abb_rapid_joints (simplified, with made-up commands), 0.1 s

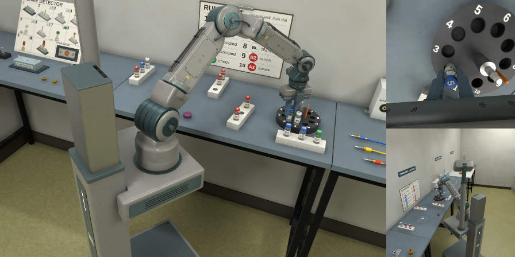R joints -14 43 -32 86 25 58 -93, 634 -68 913, 1 0 -100, 93 -36 1, 21. Torso joints 485. Base. Camera -390 -806 1651, 49 66 -57, 82 -57 5
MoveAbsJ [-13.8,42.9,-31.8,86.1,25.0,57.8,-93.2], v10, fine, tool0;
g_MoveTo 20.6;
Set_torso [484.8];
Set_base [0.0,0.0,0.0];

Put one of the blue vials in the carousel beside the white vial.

g_MoveTo 33.6;
